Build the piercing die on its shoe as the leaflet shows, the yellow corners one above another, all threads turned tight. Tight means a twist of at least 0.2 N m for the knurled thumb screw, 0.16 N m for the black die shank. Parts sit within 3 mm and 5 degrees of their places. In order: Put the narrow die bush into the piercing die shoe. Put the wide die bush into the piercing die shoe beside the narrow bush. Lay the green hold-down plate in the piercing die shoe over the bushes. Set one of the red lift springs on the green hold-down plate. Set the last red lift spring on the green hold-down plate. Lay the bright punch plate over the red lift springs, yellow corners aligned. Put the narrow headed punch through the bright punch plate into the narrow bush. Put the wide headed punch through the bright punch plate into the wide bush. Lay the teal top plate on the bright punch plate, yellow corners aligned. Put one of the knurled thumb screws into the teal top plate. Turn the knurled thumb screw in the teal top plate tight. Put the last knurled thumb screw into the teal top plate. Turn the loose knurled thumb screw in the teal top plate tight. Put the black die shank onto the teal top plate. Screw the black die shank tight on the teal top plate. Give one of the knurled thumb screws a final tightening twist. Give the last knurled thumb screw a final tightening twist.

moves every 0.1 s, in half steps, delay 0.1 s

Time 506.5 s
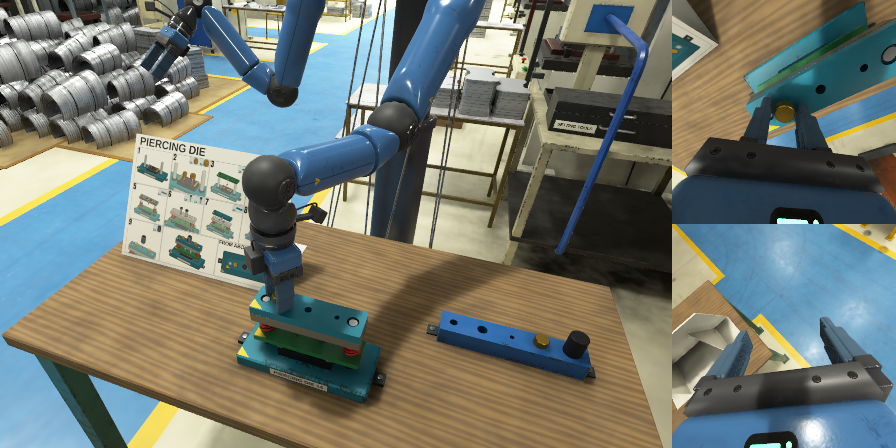C535 R374578539442569457440500580094e464593555 L481628373501600500569500428035e532573435

L503500499500388500500
L502500501498388499500
L502500501498388499500
L502498501499388502500
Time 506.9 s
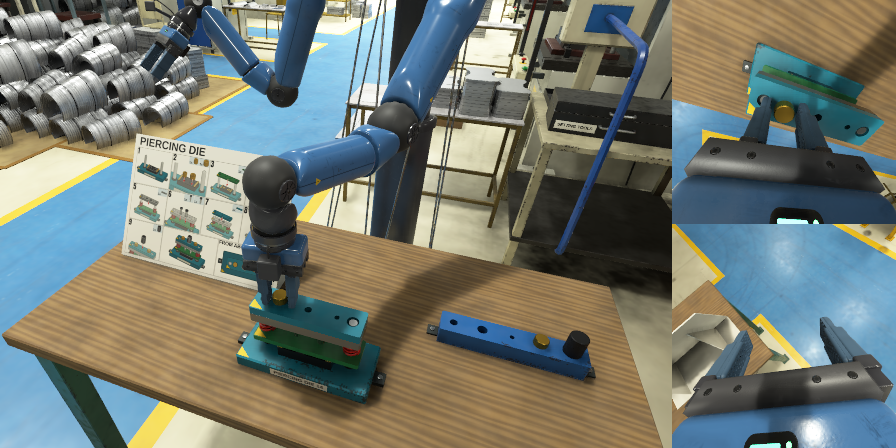C535 R374578539442569457440500580094e464593555 L481629373501600500600499506035e532573435

L502498501499388502500
L500500500500388500500
L500500500500388500500
L500498500500388500500
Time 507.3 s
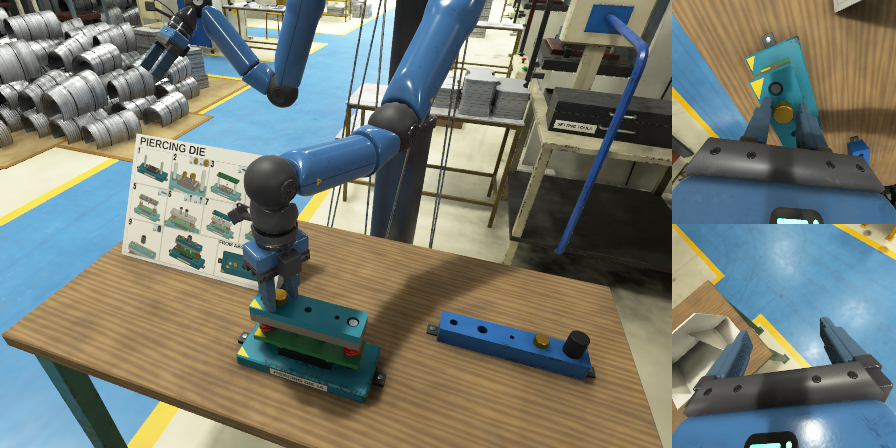C535 R374578539442569457440500580094e464593555 L482629373500600500560500580035e532573435

L502498501500390500500
L502500501498390499500
L502500501498396499465
L499500502500436500500
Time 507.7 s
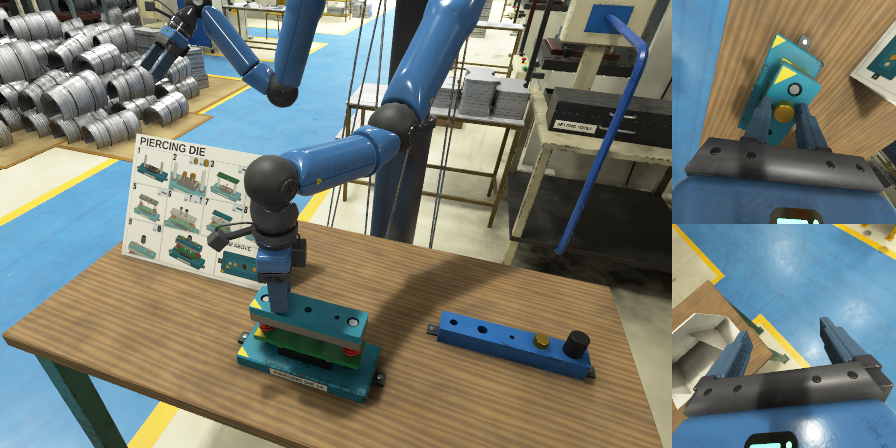C535 R374578539442569457440500580094e464593555 L482629373501600500482500598035e532573435

L500500500500478500500
L500498500
hold
hold
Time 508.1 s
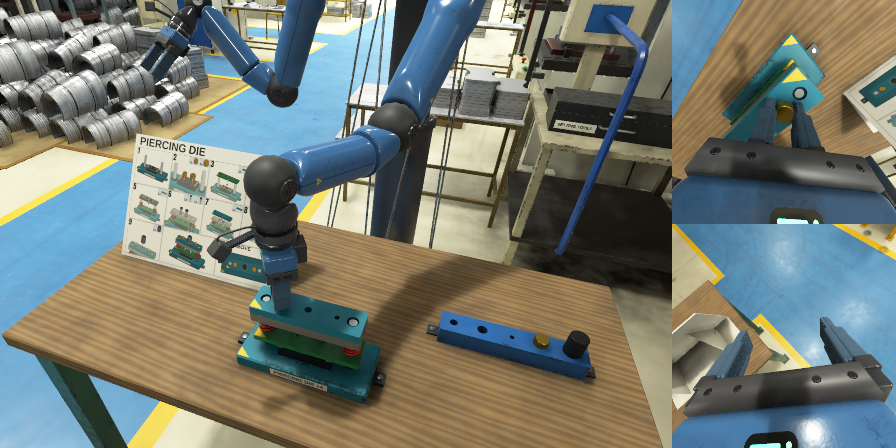C535 R374578539442569457440500580094e464593555 L482629373501600500472500596024e532573435

L500498500500508500500
L500498500500550500500
L500498500500594500500
L500498500502612501500
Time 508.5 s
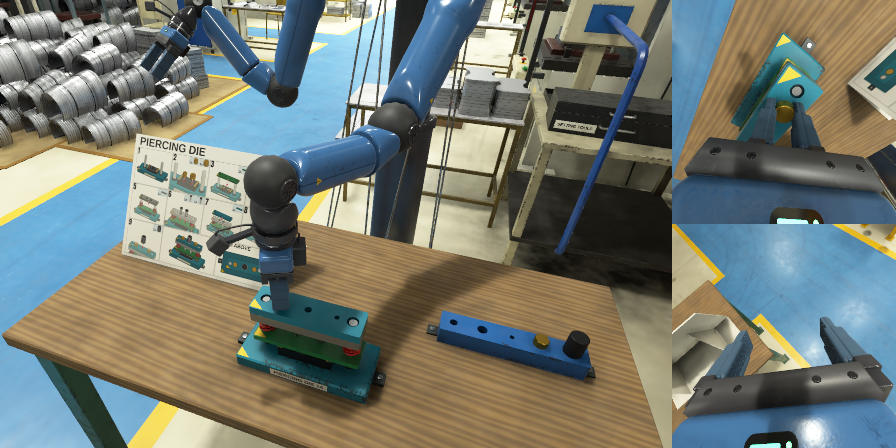C535 R374578539442569457440500580094e464593555 L482629373501600500509500600024e532573435

L500498500502616501500
L500498500500616500500
L500498500502616501500
L500498500502616501500
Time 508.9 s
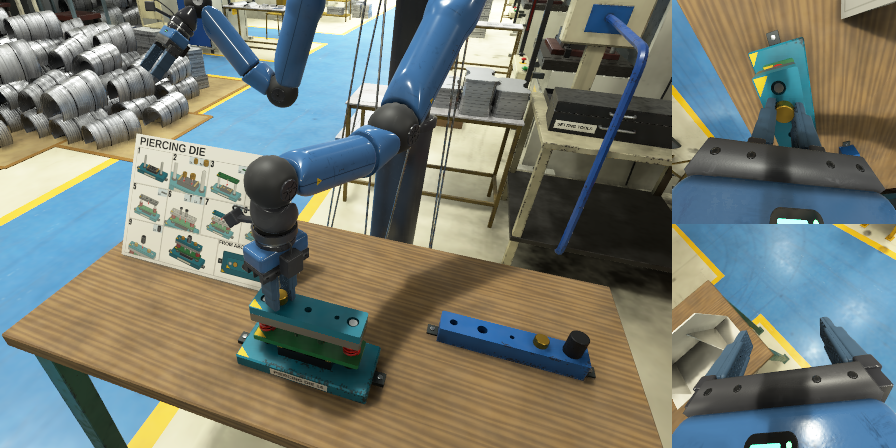C535 R374578539442569457440500580094e464593555 L482629373500600500583500555024e532573435

L499498502500616500500
L499498502501616498500
L499498502501616498500
L499498502501616498500
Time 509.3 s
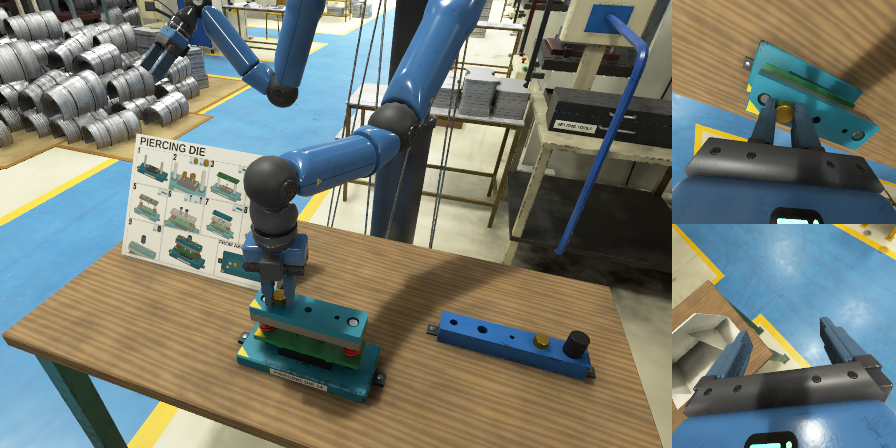C535 R374578539442569457440500580094e464593555 L481629373500600500595500470024e532573435

L499498502501616498500
L499498502501616498500
L499498502500616500500
L499498502500618500500
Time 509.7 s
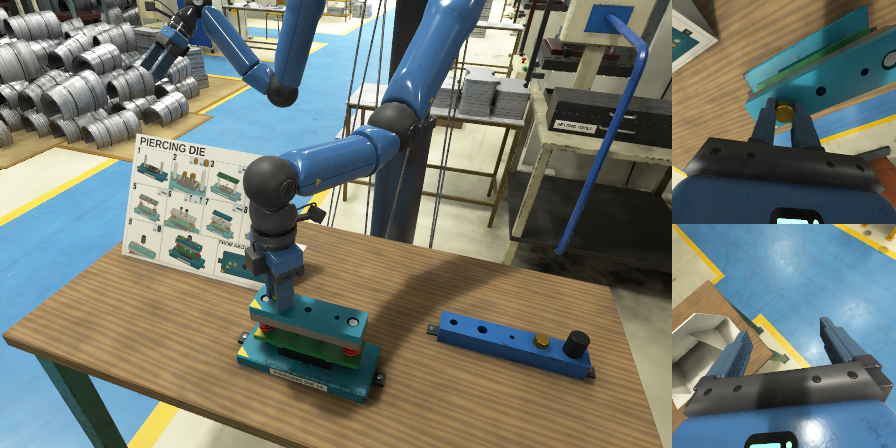C535 R374578539442569457440500580094e464593555 L481629373500600500536500407024e532573435

L501498503501616498500
L501498503500616500500
L501498503500616500500
L501498503501616498500
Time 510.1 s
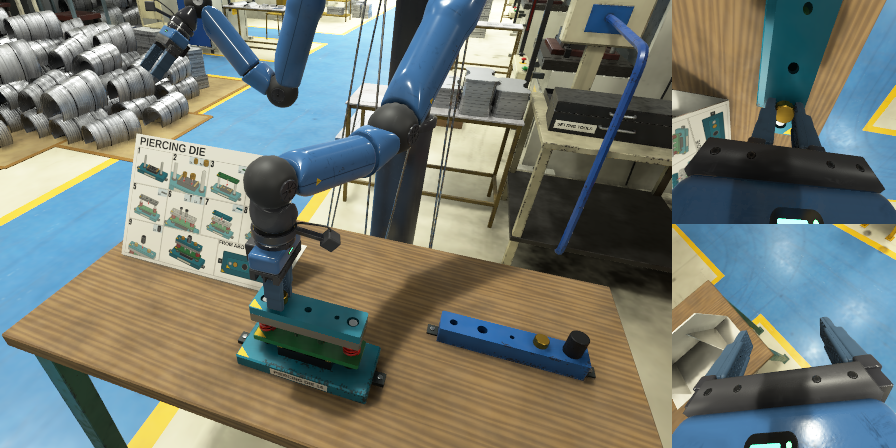C535 R374578539442569457440500580094e464593555 L481629373500600500450500413024e532573435

L501498503501616498500
L502498501500616500500
L502498501501616498500
L502498501501616498500
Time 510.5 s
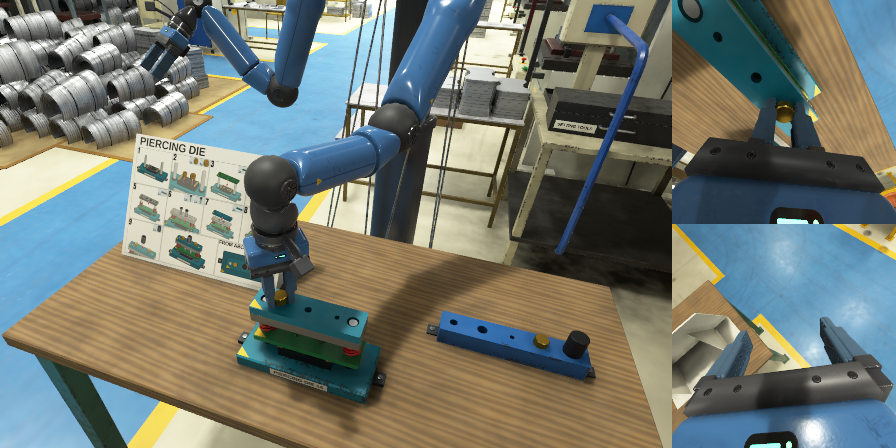C535 R374578539442569457440500580094e464593555 L481629374500600500401500485024e532574435

L502498501500608500500
L502498501500568500500
hold
L499498502501504498500
